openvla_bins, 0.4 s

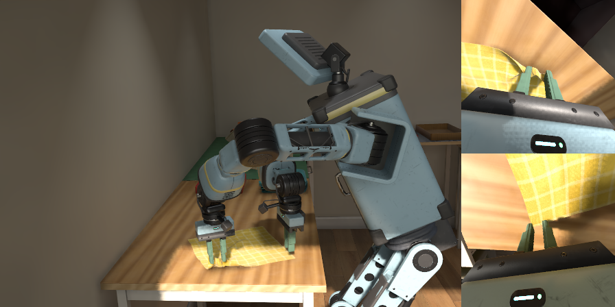R 187 293 1417, 3 96 29, -25 -27 93, 18. L -40 319 1361, 7 97 22, -96 13 -24, 27. Base. Camera 1430, -6 -97 -22

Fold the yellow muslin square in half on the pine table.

121 101 127 117 129 125 56 131 102 123 128 128 128 62 128 128 128
